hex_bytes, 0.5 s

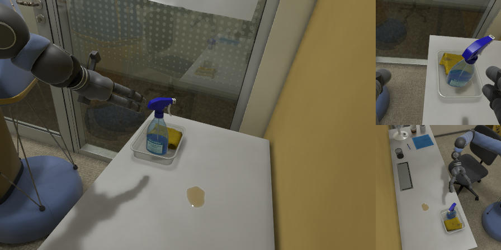R -179 355 636, 26 64 73, 95 -5 -29, 142, tips 0 -83 177, 15 81 179, -15 81 179. Camera 627, 7 55 83, 99 -13 0

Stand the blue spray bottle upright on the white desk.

8DA84F7BB90D6E43D149880087E7FE8007157FC8007157FC
